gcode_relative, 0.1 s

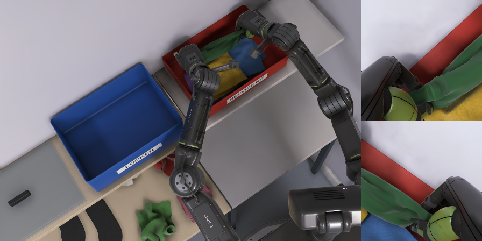R 699 -229 438, 35 12 -93, 93 8 36, 1, tips 15 36 125, 22 52 126, 2 52 127, -12 47 122, -27 49 109. L 704 -39 439, 31 -5 -95, -93 17 -32, 0, tips 17 -32 123, 21 -48 125, 5 -47 125, -12 -47 122, -27 -84 110. Base. Camera -28 321 1932, 36 -13 -92, -55 -83 -10

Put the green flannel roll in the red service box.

T1 G91 G1 X-0.1 Y0.1 Z-1.4 A0.1 B0.3 C0.0 S0.0
T2 G91 G1 X0.1 Y-0.2 Z-1.8 A-0.2 B0.3 C-0.2 S0.0
